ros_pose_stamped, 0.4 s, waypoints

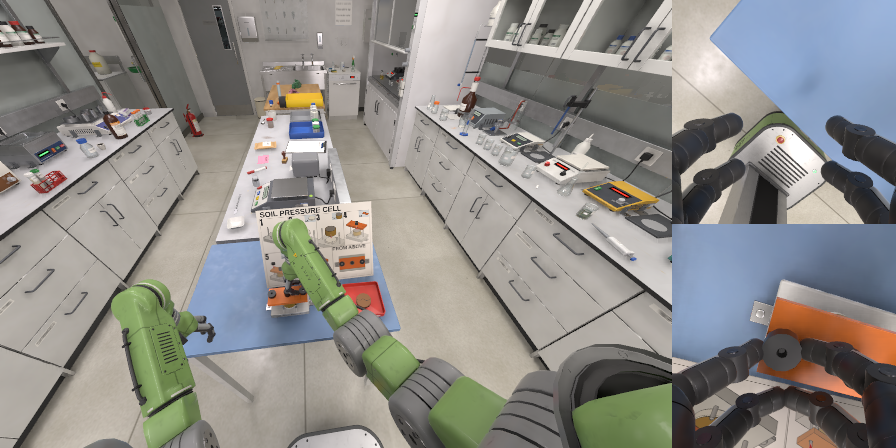R 547 58 93, 0 0 -100, -30 95 0, 20, tips 19 -19 147, 18 17 146, -18 5 142, -18 -6 142. L 399 368 74, 0 0 -100, 70 -71 0, 57, tips 18 36 146, 18 -37 146, -18 -36 146, -18 36 146. Base. Camera 116 -9 772, 73 -9 -68, -12 -99 0
right_pose: {position: {x: 0.5468, y: 0.0582, z: 0.0925}, orientation: {x: -0.154, y: 0.988, z: -0.001, w: 0.002}}
right_gripper: {position: 0.0203}
right_thumb: {thumb_x: 0.0187, thumb_y: -0.0190, thumb_z: 0.1465}
right_index: {index_x: 0.0184, index_y: 0.0173, index_z: 0.1463}
right_middle: {middle_x: -0.0184, middle_y: 0.0054, middle_z: 0.1424}
right_ring: {ring_x: -0.0184, ring_y: -0.0056, ring_z: 0.1423}
left_pose: {position: {x: 0.3991, y: 0.3683, z: 0.0745}, orientation: {x: 0.925, y: 0.380, z: -0.002, w: 0.001}}
left_gripper: {position: 0.0566}
left_thumb: {thumb_x: 0.0184, thumb_y: 0.0361, thumb_z: 0.1463}
left_index: {index_x: 0.0184, index_y: -0.0365, index_z: 0.1462}
left_middle: {middle_x: -0.0184, middle_y: -0.0364, middle_z: 0.1462}
left_ring: {ring_x: -0.0184, ring_y: 0.0362, ring_z: 0.1461}
base: {forward: 0.0000, left: 0.0000, turn_left: 0.000}

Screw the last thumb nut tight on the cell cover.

right_pose: {position: {x: 0.5476, y: 0.0525, z: 0.0930}, orientation: {x: 0.004, y: 1.000, z: -0.002, w: 0.002}}
right_gripper: {position: 0.0041}
right_thumb: {thumb_x: 0.0179, thumb_y: 0.0199, thumb_z: 0.1232}
right_index: {index_x: 0.0184, index_y: -0.0310, index_z: 0.1099}
right_middle: {middle_x: -0.0184, middle_y: -0.0317, middle_z: 0.1133}
right_ring: {ring_x: -0.0184, ring_y: 0.0309, ring_z: 0.1140}
left_pose: {position: {x: 0.3991, y: 0.3682, z: 0.0746}, orientation: {x: 0.925, y: 0.380, z: -0.002, w: 0.000}}
left_gripper: {position: 0.0569}
left_thumb: {thumb_x: 0.0185, thumb_y: 0.0364, thumb_z: 0.1463}
left_index: {index_x: 0.0184, index_y: -0.0373, index_z: 0.1463}
left_middle: {middle_x: -0.0184, middle_y: -0.0365, middle_z: 0.1462}
left_ring: {ring_x: -0.0184, ring_y: 0.0372, ring_z: 0.1461}
base: {forward: 0.0001, left: 0.0000, turn_left: 0.000}
